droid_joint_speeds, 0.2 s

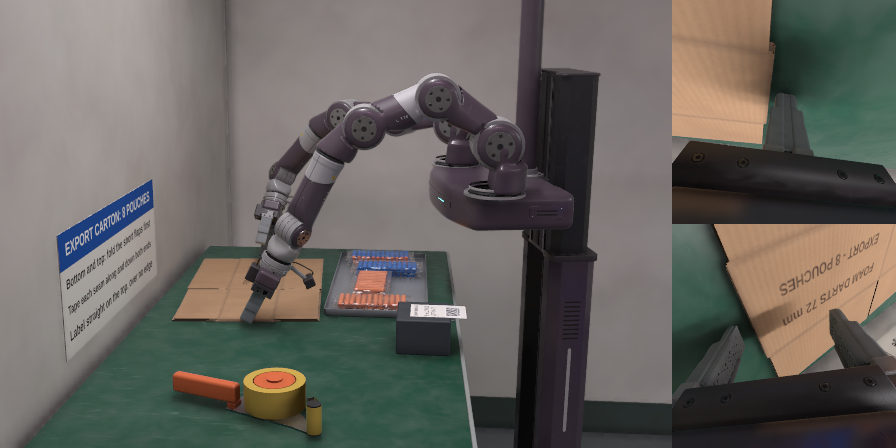R joints 33 88 -8 57 -135 -57 125, 563 -359 54, 26 54 -80, 7 82 57, 94. L joints -7 53 47 53 51 -1 -49, 593 124 21, 46 -4 -89, 9 100 0, 0. Torso joints 749. Base. Camera 530 1924 658, -7 -97 -23, -100 7 0

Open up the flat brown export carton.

[0.00, 0.16, -0.01, -0.17, -0.01, -0.02, 0.02, 0.00, 0.00, 0.14, 0.02, -0.15, -0.01, 0.00, 0.02, 1.00, 0.000, 0.000, 0.000, 0.00]
